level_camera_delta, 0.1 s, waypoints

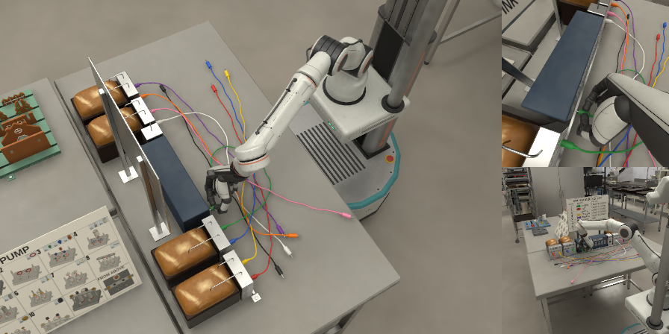R -54 1535 746, -12 84 -52, -42 43 80, 0, tips 25 52 155, 27 78 157, 9 64 89, -14 61 79, -31 59 72. Base. Camera 1583, 3 86 51, 100 -4 0

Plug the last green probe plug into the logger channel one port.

R492500496500500501500t501507496i500493496m500501500r500500499l501499500 B500499500
